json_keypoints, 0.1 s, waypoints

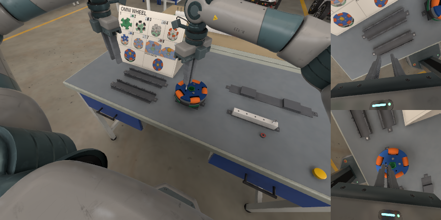R 565 154 140, 0 0 -100, 89 -45 0, 8. L 510 475 183, 0 0 -100, -30 -95 0, 35. Base. Camera 122 37 525, 54 27 -80, 45 -89 0
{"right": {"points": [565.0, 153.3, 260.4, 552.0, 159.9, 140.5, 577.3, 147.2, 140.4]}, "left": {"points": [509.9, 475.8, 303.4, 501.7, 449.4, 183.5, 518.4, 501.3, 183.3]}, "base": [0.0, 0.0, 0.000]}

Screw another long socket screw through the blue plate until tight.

{"right": {"points": [564.8, 154.4, 257.4, 555.7, 159.3, 137.5, 573.8, 150.7, 137.4]}, "left": {"points": [510.4, 476.4, 302.8, 502.1, 449.8, 183.0, 518.8, 501.7, 182.7]}}
